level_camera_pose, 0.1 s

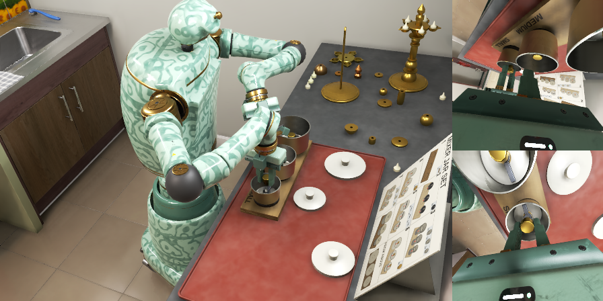R 34 955 1013, -1 100 0, 86 1 -52, 25. L 51 911 1153, 18 72 -67, 96 0 27, 0. Base. Camera 1061, -6 63 77, 100 9 0
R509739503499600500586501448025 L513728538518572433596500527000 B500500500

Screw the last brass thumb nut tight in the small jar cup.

R509743503499600500586501448001
